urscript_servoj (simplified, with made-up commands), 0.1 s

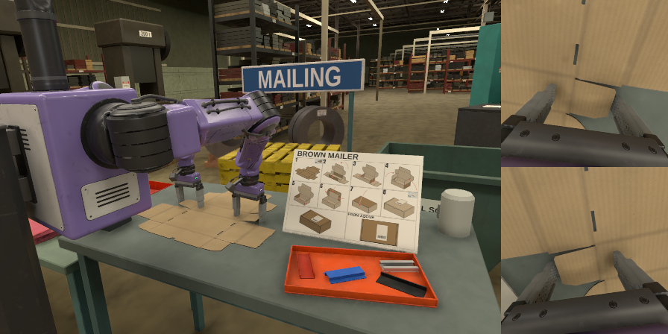R joints 94 9 49 64 -46 -64 59, 576 -73 14, 0 4 -100, -5 100 4, 94. L joints 104 23 36 78 -43 -54 52, 561 201 14, 0 -5 -100, -5 100 -5, 94. Torso joints 833. Base. Camera -247 -694 476, 78 57 -27, 58 -81 -4
right: servoj([1.6454, 0.1619, 0.8583, 1.1237, -0.8013, -1.1255, 1.0365])
right: rq_move(0)
left: servoj([1.8150, 0.4080, 0.6259, 1.3671, -0.7561, -0.9437, 0.9140])
left: rq_move(0)
set_torso([0.833])
set_base([0.000, 0.000, 0.0000])

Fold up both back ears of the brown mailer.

right: servoj([1.6498, 0.1471, 0.8625, 1.1193, -0.7911, -1.1295, 1.0439])
left: servoj([1.8190, 0.3959, 0.6309, 1.3690, -0.7467, -0.9449, 0.9210])
set_base([0.000, 0.000, 0.0003])
